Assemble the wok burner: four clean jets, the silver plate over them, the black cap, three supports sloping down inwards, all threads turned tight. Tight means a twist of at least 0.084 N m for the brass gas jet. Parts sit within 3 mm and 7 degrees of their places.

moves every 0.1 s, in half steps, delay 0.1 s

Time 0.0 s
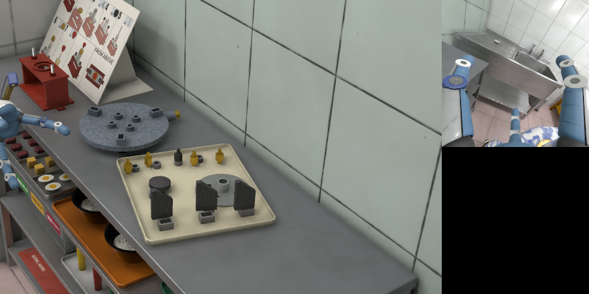C532 R414683550566507425425508435142t500418647i571541647m429541647e330616566

hold
B503500500
B510500500
B520500500
B529500500
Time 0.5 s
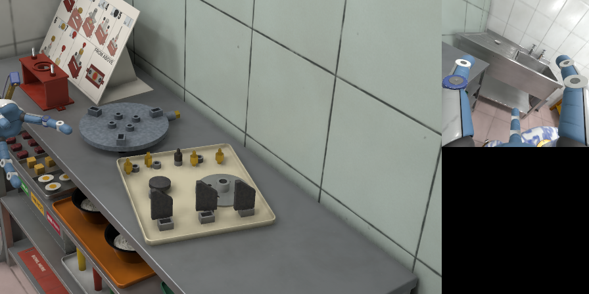C532 R415683552566507425425509435142t500418647i571541647m429541647e332616567

B537500500
B541500500
B544500500
B543500500
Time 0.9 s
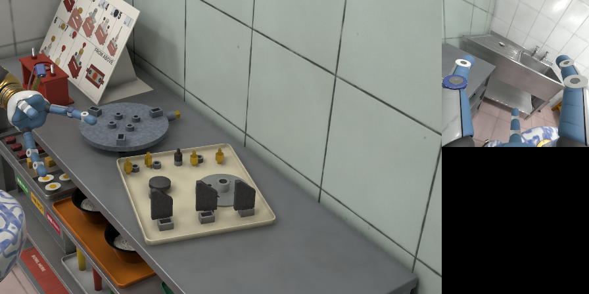C532 R429683564566507425425508435142t500418647i571541647m429541647e345616580

B540500500
B535500500
B528500500
B518500500
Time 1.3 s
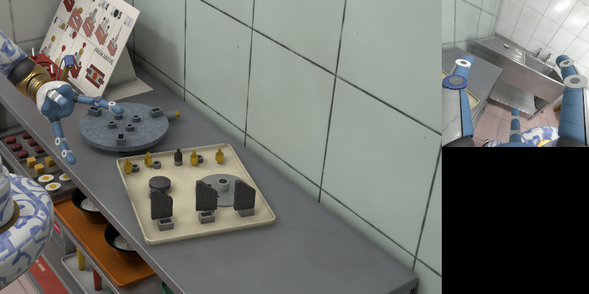C532 R439683574566507425425508435142t500418647i571541647m429541647e354616589

B508500499
hold
hold
hold
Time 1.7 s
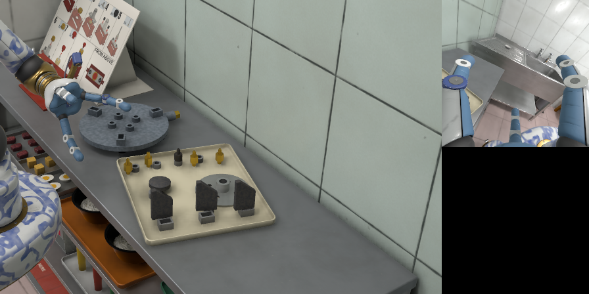C532 R441683576565507425424508435142t500418647i571541647m429541647e358616592

hold
R506506508506502497500t500505500i496498500m504498500
R513512518514506494500t500510500i491495500m509495500
R523522534524510490500t500511500i490494500m510494500
R532532548535514487500t500510500i491495500m509495500
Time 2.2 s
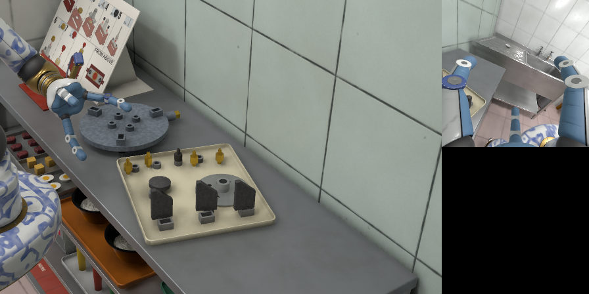C532 R443685579563510423423515438133t500426647i564537647m436537647e358619597

R542542563544518484500t500507500i491495500m509495500
R551548571549524481500t500506500i491495500m509495500e531540566
R558550575553528479500t500505500i491495500m509495500e542540566
R561550575555530481500t500506500i491495500m509495500e555534556
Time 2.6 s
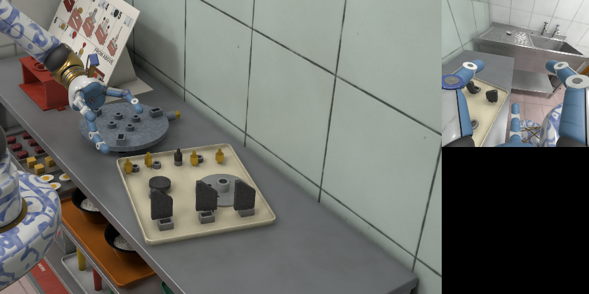C532 R452694592553528420419542460109t500435647i553531647m447531647e365627611

R562548574555532484500t500507500i491494500m509494500e566528547
R563546573556536485500t500508500i491494500m509494500e573526540
R565544574558540486500t500508500i490494500m510494500
R568544574558544486500t500508500i490494500m510494500
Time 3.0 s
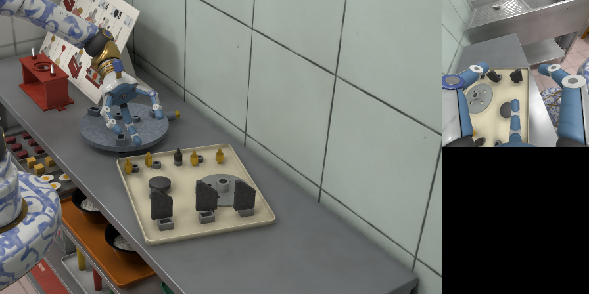C532 R465705608538553424420560502087t500444647i543524647m457524647e381634621

R572540572558550486500t500508500i489494500m511494500
R573536571559554488500t500508500i489494500m511494500
R576530568559556491500t500511499i489494499m511494499e602524501
R577526567559560491500t500512499i488493499m512494499e603528494
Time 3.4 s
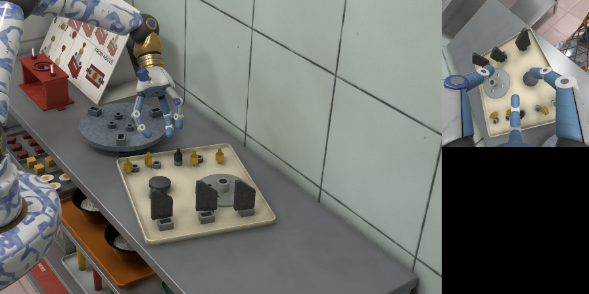C532 R479714624519579441436556554061t500454647i530517647m470517647e402640624

R584526565561564492500t500512500i495497500m505497500e607528484
R586526558559566493500t500512500i496498500m504498500
R586532550557566496500t500511500i497498500m503498500
R581540543554562496500t500502500i496498499m504498499
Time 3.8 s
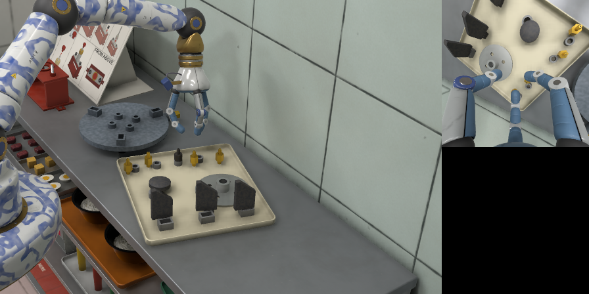C532 R496720637503596473474527593039t500470647i522513647m478513647e424647620

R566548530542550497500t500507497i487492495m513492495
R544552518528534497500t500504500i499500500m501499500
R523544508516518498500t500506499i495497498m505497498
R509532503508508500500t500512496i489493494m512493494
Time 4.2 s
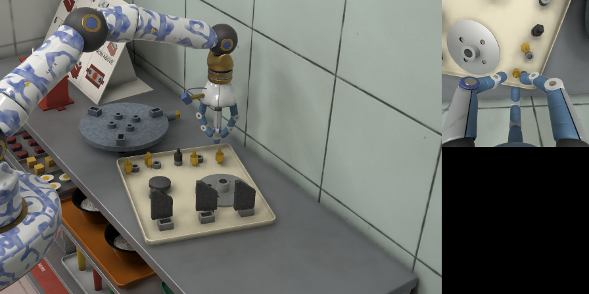C532 R509731644500600498505502600024t500476645i515509645m485509645e434652616

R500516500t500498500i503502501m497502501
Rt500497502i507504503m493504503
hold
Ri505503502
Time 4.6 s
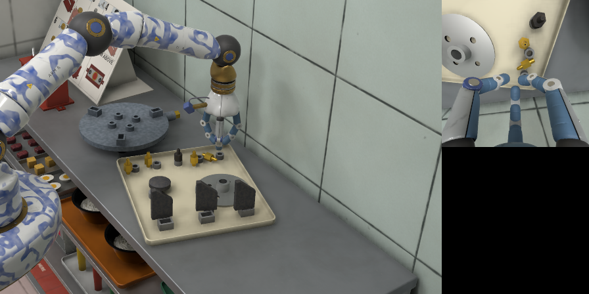C532 R509734644500600500507500600021t500478645i515508644m485508645e435653616

R500500500500496500500
R497496500500482500500
R493494499500462500500e493492502
R484492496501434499500
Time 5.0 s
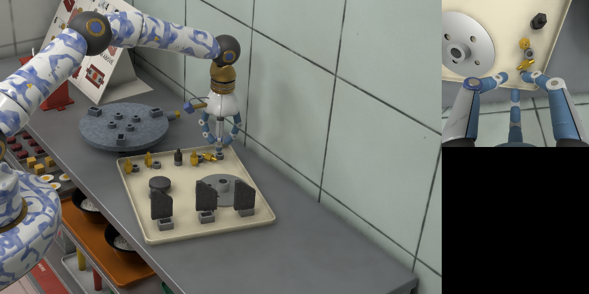C532 R509733644500600500498500600029t500477647i519511646m481511646e434652616

R477492495501410499500
R469492492501398499500
R462496491500394500500e476458488
R457498492499394499500e474460489
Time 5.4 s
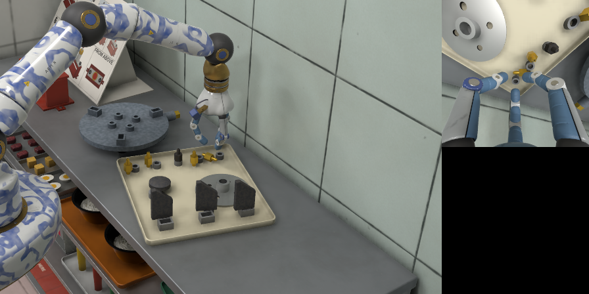C532 R503732643501600501438500578029t500477647i519511646m481511646e430643614

R457500492499394499500e480460483
R465504493500394500500e487464479
R473506493500400500500e495472479
R482506496500420500500e503480480
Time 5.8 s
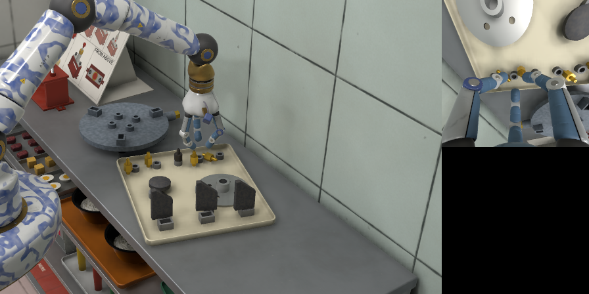C532 R496733641501600500401501513029t500477647i519511646m481511646e427636610

R489506497500446500500e511486477
R496504499500472500500
hold
hold
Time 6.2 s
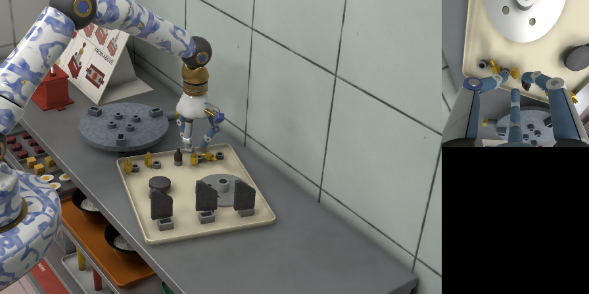C532 R494734641501600501402502478029t500477647i519511646m481511646e429634607

hold
R500512500e510504496
R500524500500502503500e520508491
R500534500e524512493
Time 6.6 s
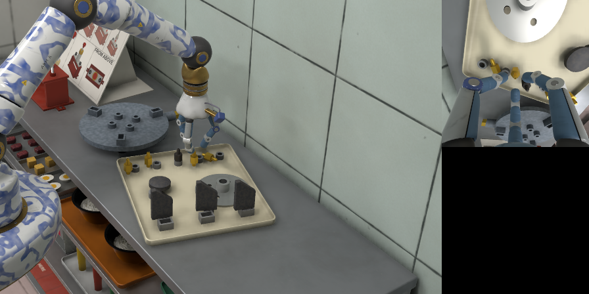C532 R493736641501600500402501479029t500477647i519511646m481511646e431635606

R501534501t500503500i498499500m502499500e521512493
R500528500t500505500i496498500m504498500e514510497
R500520500t500505500e507506498
Rt500505500i496498500m504498500
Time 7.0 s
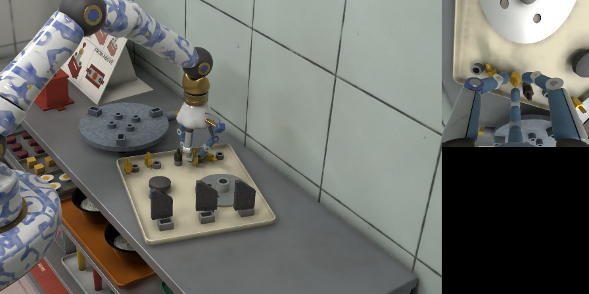C532 R494742641500600500402500479024t500480647i517510646m483510646e434637605

Rt500505500i496498500m504498500
Rt500505500i496498500m504498500
Rt500503500i496497500m504498500
R500500500t500504498i494496497m506497497
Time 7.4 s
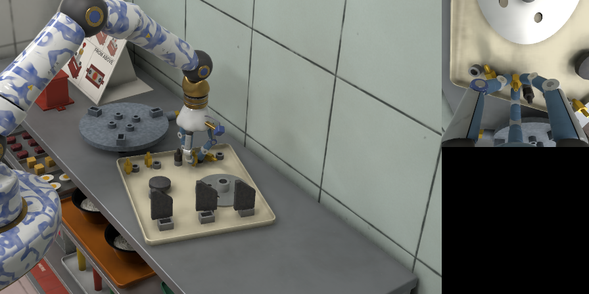C532 R494743641500600501402500479016t500485647i514509647m486508647e434637605

Rt500512493i484491490m515491490
Rt500520488i476486482m524486482
Rt500521488i475486482m524486482
R500496500t500520488
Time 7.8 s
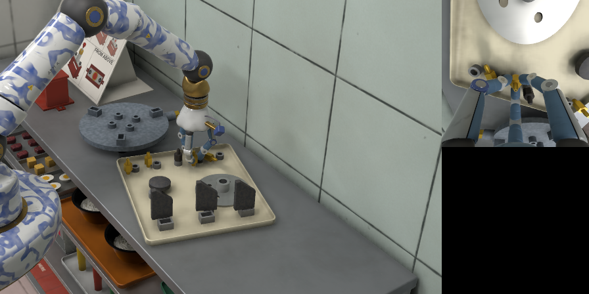C532 R494743641500600500402500479013t500486646i513507646m488507646e434637605

R500484500
R499468501
R490446507500496500500t500519489
R478428517500490500500
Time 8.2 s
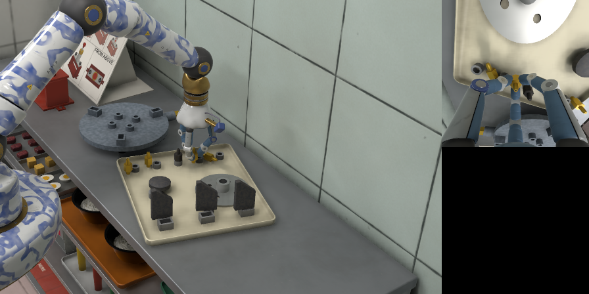C532 R493738641500600500402500479012t500487646i512508646m488507646e432634604

R453428540500480500500
R426442562500472500500
R409462576500468500500e448480516
R404476579500466500500e449490523
